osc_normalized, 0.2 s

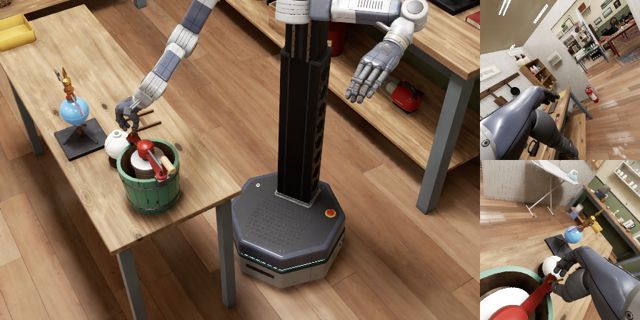R 505 -351 240, 0 0 -100, -2 -100 0, 15, tips 15 32 124, 24 61 125, 6 63 125, -10 41 64, -21 39 58. L 471 398 639, 46 -8 -88, -87 15 -47, 96, tips 15 12 123, 21 -106 124, 4 -106 125, -13 -107 122, -28 -104 102. Base. Camera 1650 742 1606, -61 -36 -71, -49 87 -2

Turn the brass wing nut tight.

[-0.003, 0.012, 0.005, 0.010, 0.012, 0.644, 0.63, -0.004, -0.006, 0.000, 0.000, 0.009, 0.000, 0.001, 0.008, -0.002, 0.000, 0.000, 0.012, 0.000, 0.000, 0.000, -0.003, 0.001, 0.001, 0.000, 0.000, 0.000, -1.00, 0.000, 0.000, 0.000, 0.000, 0.000, 0.000, 0.000, 0.000, 0.000, 0.000, 0.000, 0.000, 0.000, 0.000, 0.000, 0.000, 0.000, 0.000]
